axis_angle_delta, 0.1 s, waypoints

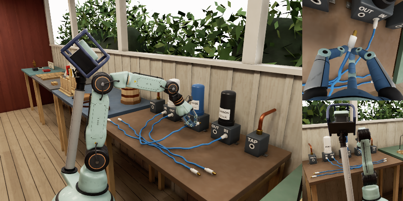R 480 -193 120, 45 -26 -86, -38 -92 9, 3, tips 0 -21 146, 4 1 146, -5 0 147. Base. Camera -387 -959 607, 58 76 -29, 79 -61 -2

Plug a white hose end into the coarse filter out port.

position: 0.3 11.7 -1.9; rotation: 0.02 -0.02 1.00 15.2; gripper: 5.4; thumb: 0.0 3.7 -2.6; index: -4.2 -2.3 -5.3; middle: 4.4 -2.3 -5.4
base: 0.1 0.0 0.0
